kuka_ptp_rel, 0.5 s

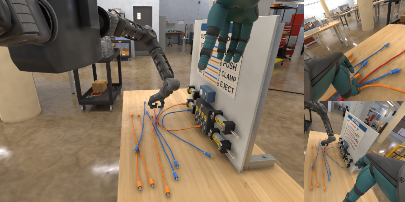R joints 107 62 -94 95 -53 75 148, 512 -243 513, -17 7 -98, 39 92 0, 96, tips 15 -12 123, 21 106 124, 4 106 125, -13 107 122. L joints 63 69 -112 104 -99 81 48, 252 435 71, 3 27 -96, 100 5 5, 9, tips 17 -30 106, 18 -64 108, 6 -43 74, -10 -40 66. Torso joints 569. Base. Camera 478 -629 575, -22 90 -38, 97 24 0

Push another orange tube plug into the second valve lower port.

L: PTP_REL {A1 -4.81, A2 -3.08, A3 1.24, A4 -4.77, A5 8.06, A6 -4.53, A7 7.55}
L: GRIP(9.0)
